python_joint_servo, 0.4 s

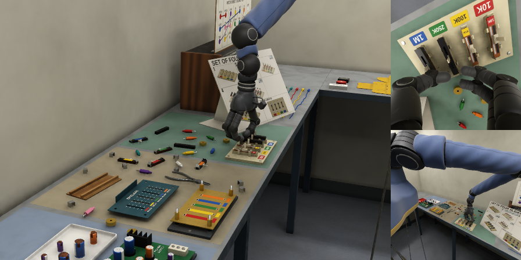R joints 51 86 -89 116 -54 -21 82, 434 -590 882, 4 -3 -100, 84 54 2, 17, tips 0 -22 158, 15 19 160, -15 18 159. Torso joints 925. Base. Camera 902 998 1465, -18 -93 -32, -98 18 2
arm.servo_j([0.883, 1.492, -1.559, 2.031, -0.942, -0.374, 1.424])
arm.gripper.move(0.017)
arm.move_thumb(0.000, -0.022, 0.158)
arm.move_index(0.015, 0.019, 0.160)
arm.move_middle(-0.015, 0.018, 0.159)
torso.move(0.925)
base.move(0.000, 0.000, 0.000)

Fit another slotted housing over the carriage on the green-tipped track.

arm.servo_j([0.880, 1.498, -1.556, 2.036, -0.934, -0.375, 1.306])
arm.gripper.move(0.018)
arm.move_thumb(0.000, -0.023, 0.159)
arm.move_index(0.015, 0.019, 0.161)
